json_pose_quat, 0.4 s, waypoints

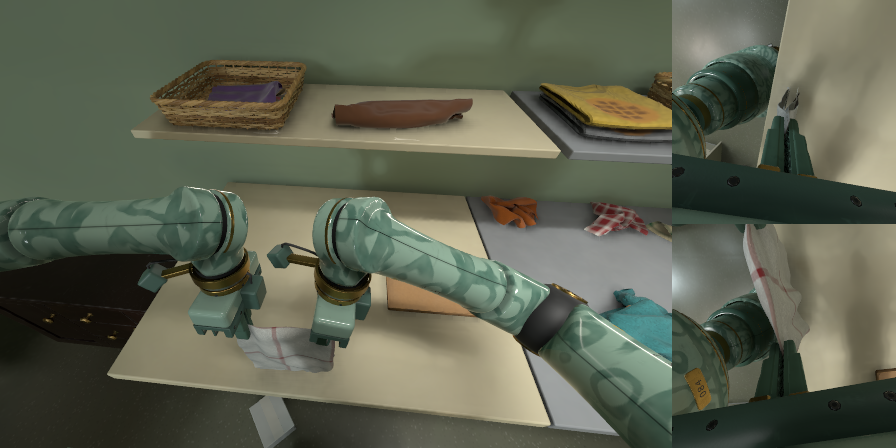R 295 44 993, -16 18 -97, 99 1 -16, 3. L 292 171 991, -15 -1 -99, 99 0 -15, 3. Base. Head 6 46. Camera 136 8 1406, 69 7 -72, 10 -99 0
{"right": {"position": [0.295, 0.044, 0.993], "rotation": [0.118, -0.705, -0.700, -0.007], "gripper": 0.003}, "left": {"position": [0.292, 0.171, 0.991], "rotation": [0.050, -0.706, -0.704, 0.056], "gripper": 0.003}, "base": [0.000, 0.000, 0.000], "head": [0.101, 0.800]}

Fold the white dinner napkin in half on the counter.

{"right": {"gripper": 0.001}, "left": {"position": [0.292, 0.171, 0.992], "rotation": [0.050, -0.707, -0.703, 0.056]}}
